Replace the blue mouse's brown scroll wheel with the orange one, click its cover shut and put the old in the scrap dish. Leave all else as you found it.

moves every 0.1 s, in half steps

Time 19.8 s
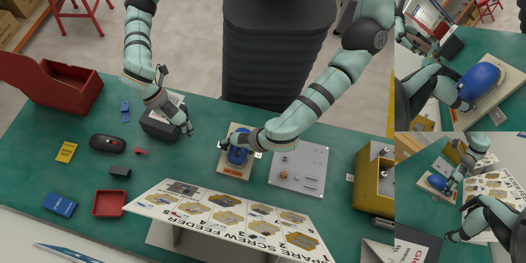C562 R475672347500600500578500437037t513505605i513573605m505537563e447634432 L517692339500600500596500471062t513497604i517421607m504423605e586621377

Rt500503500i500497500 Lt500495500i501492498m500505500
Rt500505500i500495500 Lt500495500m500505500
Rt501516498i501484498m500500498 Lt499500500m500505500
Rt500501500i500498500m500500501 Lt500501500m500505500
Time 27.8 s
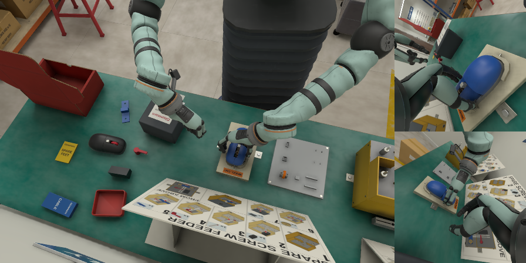C562 R485673344500600500582500443014t513521604i513558605m505536562e450635426 L515693337497598479595497469058t513495604i518425605m504425605e593624378

Lt500495500i500504500m500505500
L502498501t500496500i500504500m500505500
Lt500496500i500504500m500505500
Lt500499500i501500500m500501500
Lt500495500i500502500
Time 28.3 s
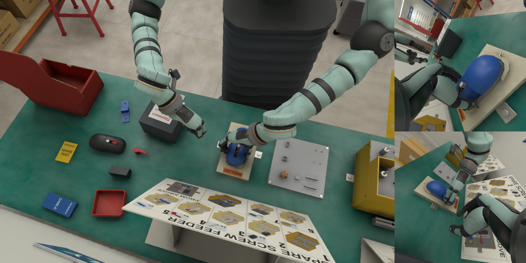C562 R485673344500600500582500443014t513521604i513558605m505536562e450635426 L515693337497598479595497469052t513493605i518428605m504429606e593624378

Lt500491500i500505500m500502500
Lt500488499i499507500m500504499
hold
Lt501488499i500507499m500505499
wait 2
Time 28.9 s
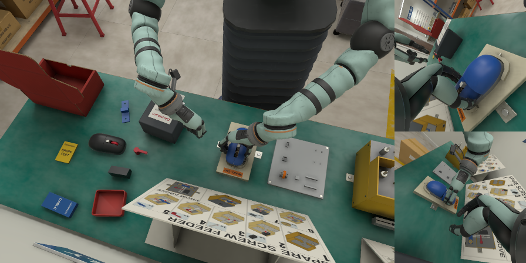C562 R485673344500600500582500443014t513521604i513558605m505536562e450635426 L515693337497598479595497469049t513491604i518429605m504430605e593624378

L501492503i500507500
L501484503
L504474502
L504462502
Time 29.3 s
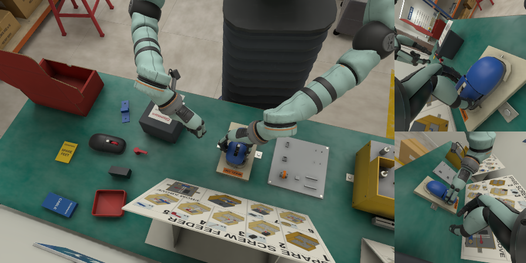C562 R485673344500600500582500443014t513521604i513558605m505536562e450635426 L515690337497598479595497469049t513491605i518429605m504430605e595624377

L507452509501500498500
L514448519503500497500
L524462540506500496500
R506498500 L537482561509500495500
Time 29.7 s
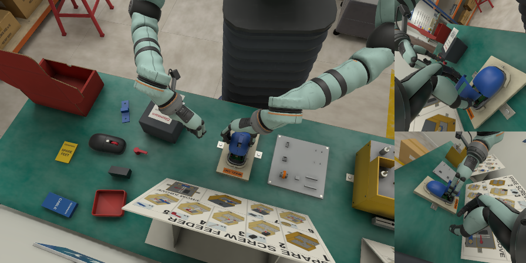C562 R485673344500600500582500443014t513521604i513558605m505536562e450635427 L517681340498598480595495469049t513491605i518429605m504430605e603623375

R519500497500496500500 L549494575509498493500
R535506493500492500500 L555498581512498492500
R559512488499486502500 L556508584512500492500
R577518482499478502500 L552520583512500492500
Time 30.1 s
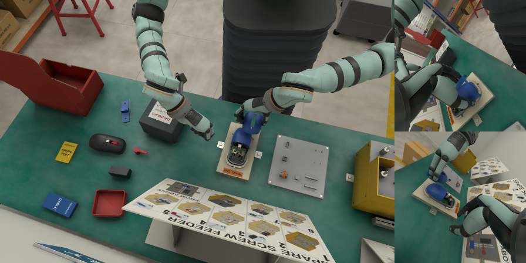C562 R492675343500600500585500448014t513521604i513558605m505536562e453636422 L529681359504599488595492470049t513491605i518429605m504430605e617627380

R587520478500474500500 L543542568512500492500
R590520477500474500500e555504447 L533560551512498492500
R579518481498476499500e553504455 L520564530509498493500
R563516485498482499500e543500466 L509558515506500496500
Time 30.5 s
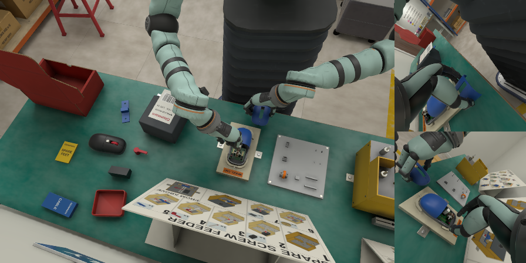C562 R509680338500600500593501464014t513521604i513558605m505536562e464637411 L536691370510599495595489470049t513491605i518429605m504430605e621632386

R538520492500490500500e530500480 L502538505
R516520498500496500500 L499518502
R504512502498498499500 L501506503
R501502503 L501500503
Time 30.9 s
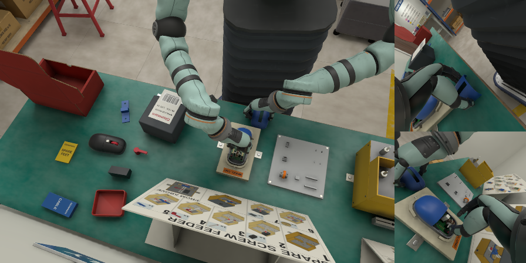C562 R516685336500600500596500471014t513521604i513558605m505536562e469637409 L537699371511599497595489470049t513491605i518429605m504430605e619633388

hold
hold
hold
R500508500500502500500t500504500i500497500 Lt500494500i500504500m500502500
